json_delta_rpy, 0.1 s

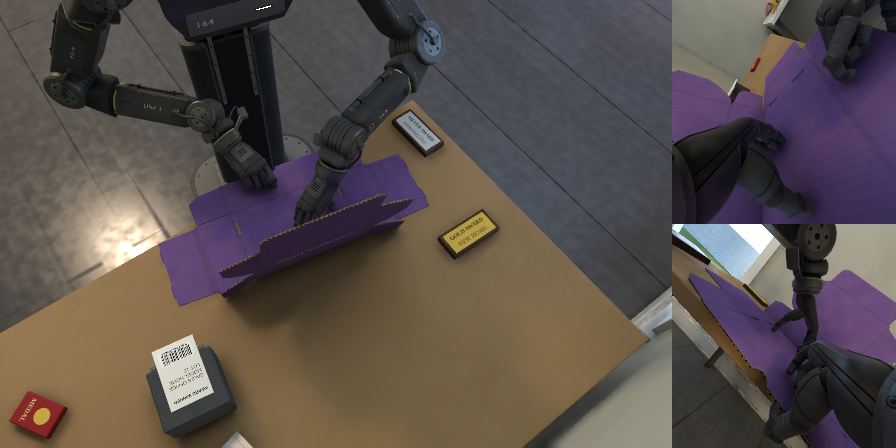R 309 -39 -6, 37 16 -91, 83 37 40, 25, tips 13 13 91, 13 66 92, 5 37 63, -8 34 56, -18 33 50. L 441 31 14, 20 6 -98, -35 94 -2, 73, tips 12 3 104, 18 -84 105, 3 -81 105, -11 -81 102, -23 -82 89. Base. Camera 970 -151 1038, -43 19 -88, 38 92 1

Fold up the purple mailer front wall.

{"right": {"position": {"x": 0.8, "y": 0.6, "z": 6.9}, "rotation": {"roll": -0.3, "pitch": 1.1, "yaw": 0.7}}, "left": {"grip": 0.72, "index": {"index_x": -0.1, "index_y": 1.3, "index_z": -0.2}}}
